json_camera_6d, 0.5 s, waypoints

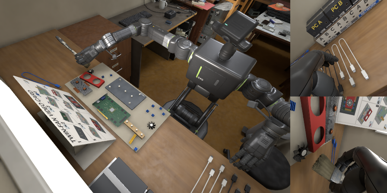R -401 -238 903, -82 -1 57, -35 79 -50, 32, tips 15 23 124, 22 71 125, 5 70 125, -12 65 122, -28 68 109. L 386 225 588, -8 58 81, 66 -58 48, 96, tips 15 12 123, 21 -106 124, 4 -106 125, -13 -107 122, -28 -104 102. Base. Camera 1531, 9 -58 -81
{"right": {"position": [-0.401, -0.238, 0.903], "rotation": [0.449, 0.607, 0.655, -0.349, 0.794, -0.497], "gripper": 0.032, "thumb": [0.015, 0.023, 0.124], "index": [0.022, 0.071, 0.125], "middle": [0.005, 0.070, 0.125], "ring": [-0.012, 0.065, 0.122], "little": [-0.028, 0.068, 0.109]}, "left": {"position": [0.386, 0.225, 0.588], "rotation": [-0.747, -0.575, 0.335, 0.660, -0.576, 0.482], "gripper": 0.096, "thumb": [0.015, 0.012, 0.123], "index": [0.021, -0.106, 0.124], "middle": [0.004, -0.106, 0.125], "ring": [-0.013, -0.107, 0.122], "little": [-0.028, -0.104, 0.102]}, "base": [0.000, 0.000, 0.000]}

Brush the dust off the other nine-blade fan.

{"right": {"position": [-0.429, -0.228, 0.909], "rotation": [0.420, 0.463, 0.780, 0.042, 0.849, -0.527], "gripper": 0.017, "thumb": [0.018, 0.063, 0.108], "index": [0.021, 0.049, 0.118], "middle": [0.004, 0.055, 0.119], "ring": [-0.012, 0.064, 0.122], "little": [-0.028, 0.067, 0.109]}, "left": {"position": [0.386, 0.225, 0.588], "rotation": [-0.747, -0.576, 0.334, 0.660, -0.576, 0.482], "gripper": 0.096, "thumb": [0.015, 0.012, 0.123], "index": [0.021, -0.106, 0.124], "middle": [0.004, -0.106, 0.125], "ring": [-0.013, -0.107, 0.122], "little": [-0.028, -0.104, 0.102]}, "base": [0.000, 0.000, 0.000]}
